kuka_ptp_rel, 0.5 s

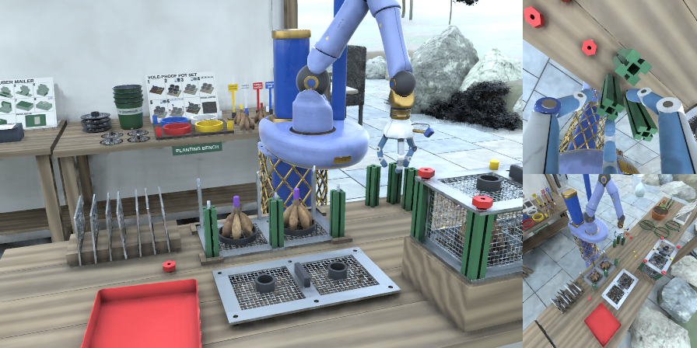R joints -62 26 -33 135 31 27 85, 327 173 126, -1 0 -100, 15 -99 0, 56, tips 0 -36 147, 31 18 147, -31 18 147. Torso joints 582. Base. Camera 1543 -587 584, -91 24 -33, 27 96 -3

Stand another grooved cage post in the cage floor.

PTP_REL {A1 1.48, A2 1.39, A3 1.70, A4 -0.02, A5 1.78, A6 -1.34, A7 -1.57}
GRIP(52.8)
SET_thumb({thumb_x 0.0, thumb_y 2.8, thumb_z 0.1})
SET_index({index_x -2.1, index_y -1.0, index_z 0.1})
SET_middle({middle_x 2.1, middle_y -1.0, middle_z 0.1})
